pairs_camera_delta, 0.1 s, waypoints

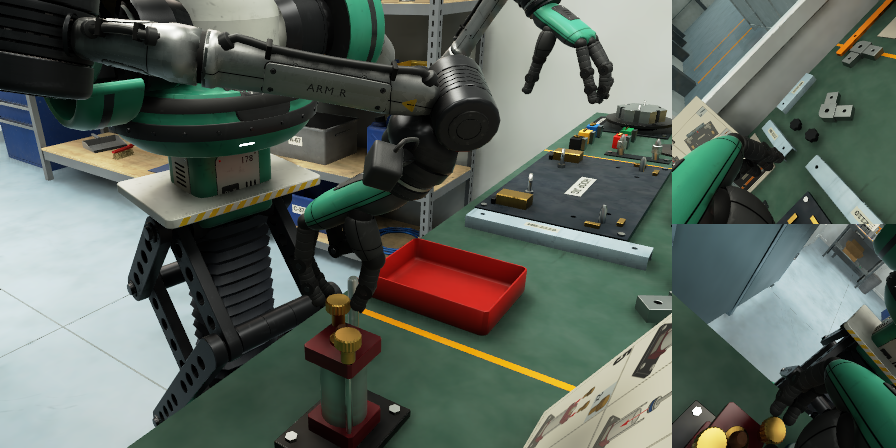R 4 69 561, 2 92 40, -87 -18 46, 24, tips 15 27 124, 25 66 125, 6 66 125, -10 43 56, -22 42 51. L 367 -217 925, 3 92 40, -66 -28 70, 96, tips 15 12 123, 21 -106 124, 4 -106 125, -12 -107 122, -28 -104 102. Base. Camera 435, -2 -92 -40

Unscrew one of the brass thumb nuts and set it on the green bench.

R: position x=+0 y=+0 z=-1 rotation rx=+0.6 ry=+27.0 rz=+11.8 grip=+7 thumb thumb_x=+0 thumb_y=-3 thumb_z=+0 index index_x=-1 index_y=+4 index_z=+0 middle middle_x=+0 middle_y=+4 middle_z=+0 ring ring_x=+0 ring_y=-1 ring_z=+3 little little_x=+1 little_y=-2 little_z=+5 | L: position x=+0 y=+0 z=+0 rotation rx=+0.2 ry=-0.3 rz=+0.3 | base forward=+0 left=+0 turn_left=+0.0
